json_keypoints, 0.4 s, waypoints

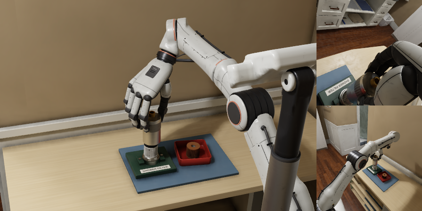R 623 258 184, 0 0 -100, -60 80 0, 49, tips 21 33 176, 29 104 178, 5 102 178, -18 97 173, -39 100 155. Base. Camera -756 547 1095, 84 -19 -52, -20 -98 3
{"arm": {"points": [623.9, 258.3, 304.4, 643.9, 230.5, 184.3, 603.0, 285.5, 184.4], "thumb": [21.0, 33.2, 175.9], "index": [29.4, 103.6, 177.8], "middle": [4.9, 102.4, 177.8], "ring": [-17.5, 97.2, 173.0], "little": [-39.0, 99.9, 155.3]}, "base": [0.0, 0.0, 0.000]}

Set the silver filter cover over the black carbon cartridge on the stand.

{"arm": {"points": [624.4, 258.3, 255.1, 642.3, 238.7, 135.0, 604.9, 277.3, 135.2], "thumb": [22.9, 65.2, 166.9], "index": [28.7, 83.2, 172.8], "middle": [5.8, 91.4, 174.3], "little": [-38.9, 99.7, 155.3]}, "base": [0.0, -0.2, 0.000]}
